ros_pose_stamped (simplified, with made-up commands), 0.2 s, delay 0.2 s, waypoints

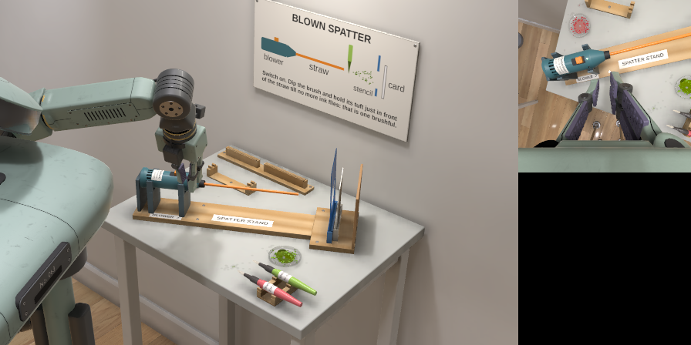R 657 -122 136, 39 5 -92, -13 -99 -11, 18. Base. Camera -648 -603 956, 84 21 -50, 26 -97 2
pose: {position: {x: 0.6571, y: -0.1218, z: 0.1359}, orientation: {x: -0.977, y: 0.073, z: -0.195, w: 0.041}}
gripper: {position: 0.0176}
base: {forward: 0.0000, left: 0.0000, turn_left: 0.000}

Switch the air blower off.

pose: {position: {x: 0.6938, y: -0.0810, z: 0.1239}, orientation: {x: -0.980, y: -0.042, z: -0.194, w: 0.008}}
base: {forward: 0.0003, left: -0.0003, turn_left: 0.000}
